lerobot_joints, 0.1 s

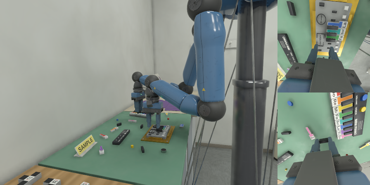R joints -6 10 102 0 -112 26, 485 -175 876, 1 -1 -100, -35 -94 0, 31. L joints -31 -11 123 0 -112 -65, 317 71 862, 0 0 -100, -99 11 0, 39. Torso joints 700. Base. Camera 95 885 1161, 34 -93 -15, -94 -33 -5
{"right_j1.pos": -6.0, "right_j2.pos": 9.7, "right_j3.pos": 102.5, "right_j4.pos": -0.4, "right_j5.pos": -111.9, "right_j6.pos": 26.2, "right_grip.pos": 33, "left_j1.pos": -31.3, "left_j2.pos": -10.8, "left_j3.pos": 122.8, "left_j4.pos": 0.0, "left_j5.pos": -111.8, "left_j6.pos": -64.8, "left_grip.pos": 41, "t1.pos": 700.5, "forward.pos": 0.0, "left.pos": 0.0, "turn_left.pos": 0.0}

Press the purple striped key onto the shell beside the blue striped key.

{"right_j1.pos": -11.9, "right_j2.pos": 4.5, "right_j3.pos": 108.8, "right_j4.pos": 0.2, "right_j5.pos": -113.6, "right_j6.pos": 48.3, "right_grip.pos": 23, "left_j1.pos": -20.3, "left_j2.pos": -8.4, "left_j3.pos": 120.4, "left_j4.pos": 0.1, "left_j5.pos": -111.9, "left_j6.pos": -85.9, "left_grip.pos": 77, "t1.pos": 700.5, "forward.pos": -0.1, "left.pos": 0.0, "turn_left.pos": 0.0}
